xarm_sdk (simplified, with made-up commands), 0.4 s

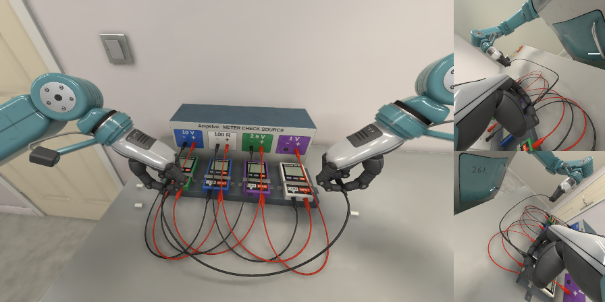R 439 -191 150, -3 -15 -99, 1 99 -15, 0, tips 17 36 106, 19 56 107, 6 45 63. L 416 152 138, 0 -11 -99, 3 99 -11, 0, tips 18 -35 106, 19 -55 108, 7 -45 63. Base. Head 6 38. Camera 194 9 422, 79 8 -61, 10 -100 0
right.set_servo_cartesian([439.3, -190.8, 149.8, -171.3, -1.6, 179.1])
right.set_gripper_position(0)
right.move_thumb(17.4, 36.2, 105.6)
right.move_index(19.0, 55.6, 107.4)
right.move_middle(6.5, 44.7, 63.2)
left.set_servo_cartesian([415.8, 151.6, 138.2, -173.9, -0.1, 178.4])
left.set_gripper_position(0)
left.move_thumb(18.0, -35.3, 105.6)
left.move_index(18.7, -55.2, 107.8)
left.move_middle(6.6, -44.7, 62.9)
base.move(0.0, 0.0, 0.0)
head.move(5.7, 37.7)

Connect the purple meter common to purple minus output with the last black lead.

right.set_servo_cartesian([507.5, -156.2, 122.7, -156.7, -3.1, 177.1])
right.move_thumb(18.5, 47.9, 99.8)
right.move_index(21.7, 42.4, 97.4)
right.move_middle(6.5, 44.2, 63.9)
left.set_servo_cartesian([428.1, 43.5, 90.9, -161.9, 0.4, 177.0])
left.move_thumb(19.5, -47.8, 99.1)
left.move_index(21.9, -41.3, 97.9)
left.move_middle(6.6, -44.8, 62.9)
